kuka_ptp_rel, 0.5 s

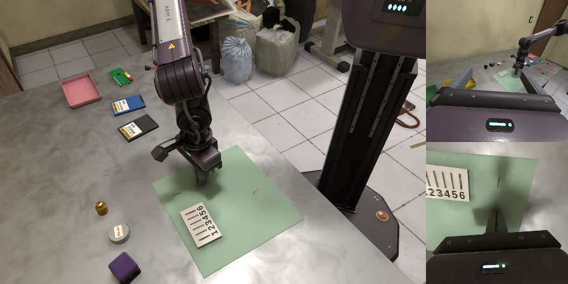R joints 71 73 -96 106 -68 -12 -31, 390 -355 14, 0 0 -100, -48 -88 0, 2. L joints 23 64 -21 118 -39 28 -117, 482 98 323, 25 -95 -18, -96 -26 2, 110. Torso joints 743. Camera 815 -111 624, -64 -31 -71, -39 92 -5

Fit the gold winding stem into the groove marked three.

R: PTP_REL {A1 -0.33, A2 2.85, A3 -0.15, A4 0.34, A5 0.57, A6 0.11, A7 -5.00}
R: GRIP(9.2)
